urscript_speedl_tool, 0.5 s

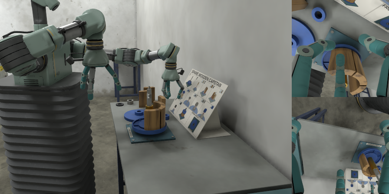R -179 272 953, 0 100 0, 12 0 99, 142, tips 0 -82 147, 71 41 147, -71 41 147. L 129 430 1383, 0 100 1, 94 0 -33, 40, tips 0 45 146, 17 -10 147, -16 -10 146. Base. Camera 599, 0 30 95, 100 0 0

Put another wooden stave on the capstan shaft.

speedl(in_tool([0.001, 0.000, 0.000, 0.00, 0.00, 0.00]), a=5) # right
rq_move(0) # right
set_thumb([0.000, 0.000, 0.000]) # right
set_index([0.000, 0.000, 0.000]) # right
set_middle([0.000, 0.000, 0.000]) # right
speedl(in_tool([0.213, -0.127, 0.036, -0.01, -0.02, -1.01]), a=5) # left
rq_move(183) # left
set_thumb([0.000, 0.000, 0.000]) # left
set_index([0.000, 0.000, 0.000]) # left
set_middle([0.000, 0.000, 0.000]) # left
set_base([0.000, 0.000, 0.000])
